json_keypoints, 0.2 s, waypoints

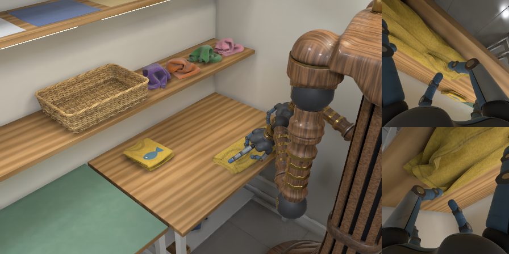R 548 -342 68, 56 4 -83, 81 17 56, 27, tips 0 -23 179, 146 0 157, 0 23 179, -144 0 159. L 488 -62 67, 54 -2 -84, -83 15 -54, 26, tips 0 23 179, 146 0 157, 0 -23 179, -146 0 157. Base. Camera -354 1167 1196, 60 -58 -55, -71 -70 -3
{"right": {"points": [481.2, -346.3, 167.7, 529.3, -346.0, 55.3, 567.2, -338.1, 81.3], "thumb": [0.0, -22.9, 178.8], "index": [146.4, 0.0, 157.1], "middle": [0.2, 23.3, 178.7], "ring": [-144.2, 0.0, 159.2]}, "left": {"points": [423.7, -59.1, 167.9, 469.1, -58.7, 54.4, 507.5, -65.4, 79.1], "thumb": [0.0, 22.8, 178.8], "index": [146.1, 0.0, 157.1], "middle": [-0.3, -22.9, 178.8], "ring": [-146.1, 0.0, 157.5]}, "base": [0.0, 0.0, 0.000]}

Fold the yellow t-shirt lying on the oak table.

{"right": {"points": [489.5, -346.8, 194.6, 529.2, -348.0, 79.0, 568.5, -336.3, 101.9], "thumb": [0.0, -23.1, 178.4], "index": [146.5, 0.0, 157.1], "ring": [-146.7, 0.0, 156.8]}, "left": {"points": [429.8, -54.1, 195.7, 465.0, -51.9, 78.8, 504.4, -62.2, 99.4], "thumb": [0.0, 23.3, 179.1], "index": [146.1, 0.0, 157.0], "middle": [-0.3, -23.3, 179.3], "ring": [-145.5, 0.0, 157.3]}}
